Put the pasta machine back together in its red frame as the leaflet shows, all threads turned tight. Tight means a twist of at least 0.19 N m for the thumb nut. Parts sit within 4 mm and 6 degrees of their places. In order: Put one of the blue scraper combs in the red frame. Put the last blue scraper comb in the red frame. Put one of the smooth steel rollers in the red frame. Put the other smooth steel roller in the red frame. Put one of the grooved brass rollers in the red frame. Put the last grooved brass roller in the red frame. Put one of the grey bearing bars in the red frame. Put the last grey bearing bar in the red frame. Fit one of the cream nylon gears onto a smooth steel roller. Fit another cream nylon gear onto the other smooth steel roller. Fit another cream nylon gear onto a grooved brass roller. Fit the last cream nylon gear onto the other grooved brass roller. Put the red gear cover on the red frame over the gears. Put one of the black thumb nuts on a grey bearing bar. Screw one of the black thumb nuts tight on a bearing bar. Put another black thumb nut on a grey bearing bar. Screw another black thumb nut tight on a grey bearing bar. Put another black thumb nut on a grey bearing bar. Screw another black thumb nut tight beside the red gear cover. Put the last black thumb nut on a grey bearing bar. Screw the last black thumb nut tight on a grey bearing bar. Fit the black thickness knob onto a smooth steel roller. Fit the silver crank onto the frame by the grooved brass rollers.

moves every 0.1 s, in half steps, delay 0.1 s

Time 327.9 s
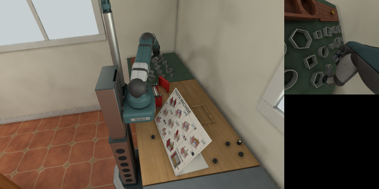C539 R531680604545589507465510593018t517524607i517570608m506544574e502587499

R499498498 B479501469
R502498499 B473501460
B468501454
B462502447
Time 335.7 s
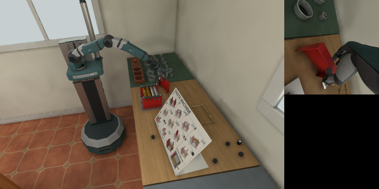C539 R535693537512590458588510547013t517526607i517566608m506544574e428600549

Rt501503500i500499500
Rt500501499i500497499
Rt500504498i501495497m500500497
Rt500506497i501492496
Rm500500497
Rt501508497i502491496m500500497
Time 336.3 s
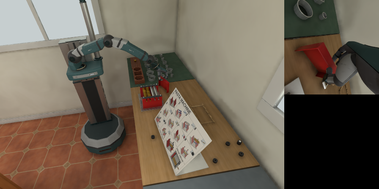C539 R535693537512590458588510547011t517528606i518564608m506544571e428600549

R500496498m500500497
R502486500t500507498m500500497
R502472501m500500497
R502458501
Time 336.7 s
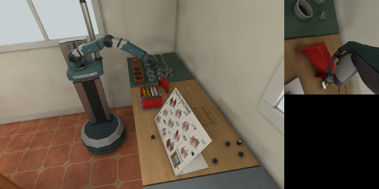C539 R535692537512590458588510547010t518529606i519564608m506544568e427600549

R502454501i501490495m500500497
R502468501
hold
Rm500501498
